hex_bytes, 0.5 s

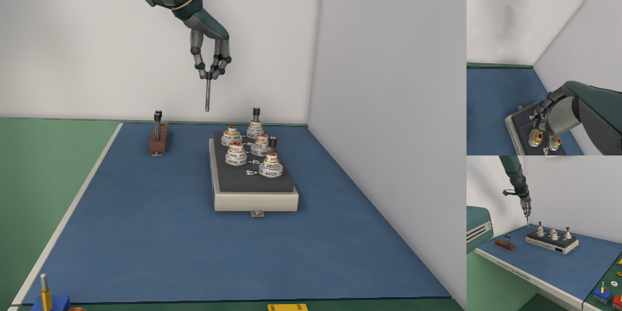R -47 153 952, 0 100 0, 85 0 52, 9, tips 16 34 124, 24 58 125, 7 58 126. Camera 356, 2 34 94, 100 -5 0

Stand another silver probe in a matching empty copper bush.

5038F47F17EF7FD936FFF800800800800800800800800800
